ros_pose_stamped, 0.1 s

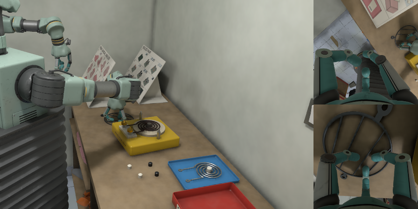R 608 -71 4, 11 2 -99, -97 -22 -11, 31, tips 0 -24 134, 20 11 132, -20 12 133. L 536 217 239, 26 0 -97, 68 -71 18, 10, tips 0 -1 147, 16 -9 108, -17 -9 108. Base. Camera -585 -945 756, 81 44 -40, 50 -86 8
right_pose: {position: {x: 0.6081, y: -0.0710, z: 0.0042}, orientation: {x: -0.781, y: 0.622, z: -0.036, w: 0.044}}
right_gripper: {position: 0.0311}
right_thumb: {thumb_x: 0.0000, thumb_y: -0.0245, thumb_z: 0.1337}
right_index: {index_x: 0.0200, index_y: 0.0113, index_z: 0.1325}
right_middle: {middle_x: -0.0199, middle_y: 0.0119, middle_z: 0.1325}
left_pose: {position: {x: 0.5358, y: 0.2172, z: 0.2386}, orientation: {x: 0.916, y: 0.380, z: 0.119, w: 0.051}}
left_gripper: {position: 0.0097}
left_thumb: {thumb_x: 0.0000, thumb_y: -0.0005, thumb_z: 0.1467}
left_index: {index_x: 0.0163, index_y: -0.0095, index_z: 0.1085}
left_middle: {middle_x: -0.0168, middle_y: -0.0094, middle_z: 0.1079}
base: {forward: 0.0000, left: 0.0000, turn_left: 0.000}

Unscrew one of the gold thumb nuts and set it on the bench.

right_pose: {position: {x: 0.6062, y: -0.0743, z: 0.0207}, orientation: {x: -0.756, y: 0.652, z: -0.038, w: 0.042}}
right_gripper: {position: 0.0331}
right_thumb: {thumb_x: 0.0000, thumb_y: -0.0245, thumb_z: 0.1319}
right_index: {index_x: 0.0214, index_y: 0.0121, index_z: 0.1322}
right_middle: {middle_x: -0.0212, middle_y: 0.0120, middle_z: 0.1322}
left_pose: {position: {x: 0.5359, y: 0.2172, z: 0.2385}, orientation: {x: 0.916, y: 0.380, z: 0.119, w: 0.050}}
left_thumb: {thumb_x: 0.0000, thumb_y: -0.0006, thumb_z: 0.1465}
left_index: {index_x: 0.0162, index_y: -0.0095, index_z: 0.1088}
left_middle: {middle_x: -0.0169, middle_y: -0.0094, middle_z: 0.1078}
